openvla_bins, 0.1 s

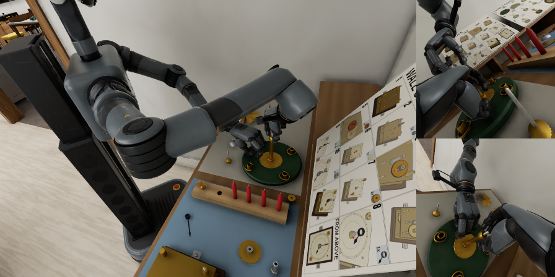R 211 -10 714, 14 73 66, -8 -66 75, 24, tips 16 27 123, 25 67 125, 6 67 125, -13 40 67. L 177 63 787, 52 83 21, -51 11 85, 7, tips 17 -28 105, 25 -61 109, 6 -44 75, -13 -40 67. Base. Camera 629, -14 -74 -66

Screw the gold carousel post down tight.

128 128 128 122 97 101 64 128 128 128 128 128 128 128 128 128 128 128 128 128 128 128 128 128 128 38 128 128 128 128 128 128 128 128 128 128 128 128 128 128 128
